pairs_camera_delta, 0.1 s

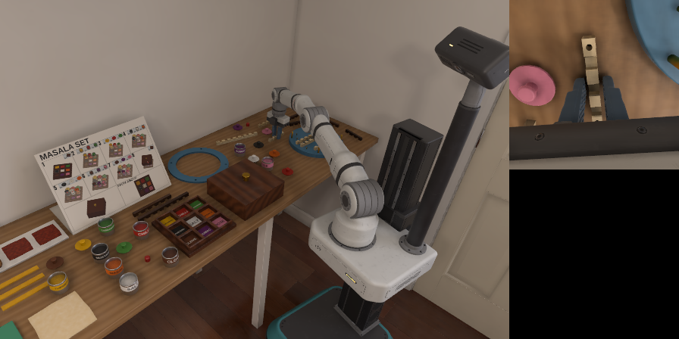R 111 -172 1944, -5 81 58, 73 43 -54, 19. Base. Camera 1859, 5 -81 -58

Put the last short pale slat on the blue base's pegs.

position x=+0 y=+0 z=+0 grip=-19 | base forward=+0 left=+0 turn_left=+0.0
